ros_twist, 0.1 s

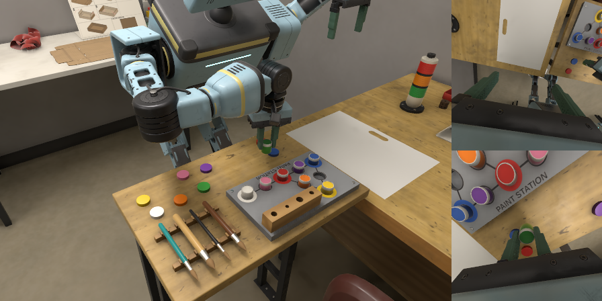R 413 -32 61, 0 -1 -100, -34 -94 1, 28. L 366 285 316, 0 0 -100, 0 -100 0, 110. Base. Camera 990 -564 610, -67 45 -59, 56 83 0

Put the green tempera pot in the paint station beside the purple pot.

right_twist: {linear: {x: 0.220, y: 0.088, z: 0.058}, angular: {x: -0.06, y: -0.01, z: 0.00}}
right_gripper: {position: 0.000}
left_twist: {linear: {x: 0.000, y: 0.000, z: 0.000}, angular: {x: 0.00, y: 0.00, z: 0.00}}
left_gripper: {position: 0.110}
cmd_vel: {linear: {x: 0.000, y: 0.000}, angular: {z: 0.00}}
